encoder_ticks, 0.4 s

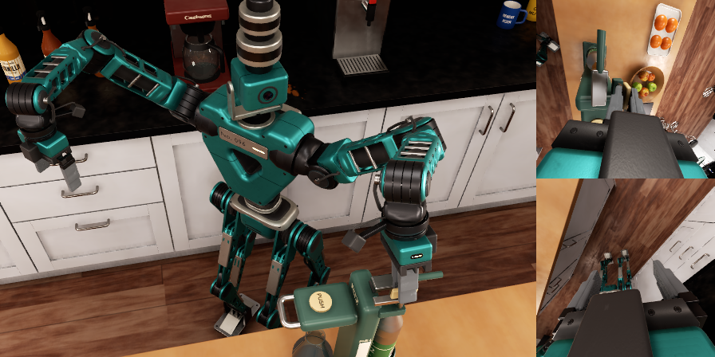R joints 143 27 -128 67 -46 102 -151, 483 -226 1274, 0 0 -100, 0 -100 0, 94. L joints -7 136 19 62 -65 103 -60, 384 539 1354, 17 27 -95, 71 63 30, 14. Torso joints 228. Camera 893 601 2093, -58 -38 -72, -55 83 1
3675,2359,596,2815,1528,3204,329,94,1972,3594,2259,2756,1313,3221,1364,14,228

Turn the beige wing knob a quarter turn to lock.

3675,2359,596,2815,1528,3204,329,94,1973,3586,2272,2757,1304,3222,1247,12,228
